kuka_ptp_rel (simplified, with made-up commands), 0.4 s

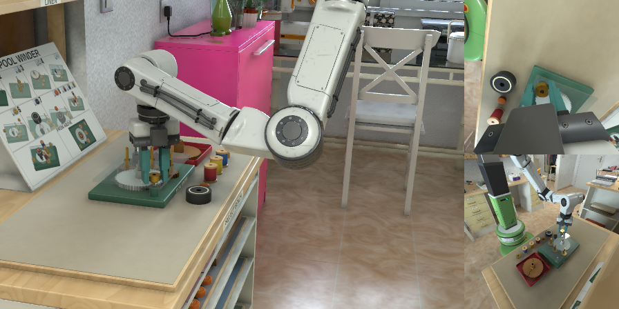R joints -82 32 85 109 -34 -109 -138, 694 70 74, 0 0 -100, 84 54 0, 29. Torso joints 513. Base. Camera 281 1294 554, 19 -93 -32, -98 -21 3

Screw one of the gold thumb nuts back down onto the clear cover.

PTP_REL {A1 0.32, A2 1.12, A3 0.54, A4 -0.19, A5 -1.00, A6 0.70, A7 0.91}
GRIP(0.1)
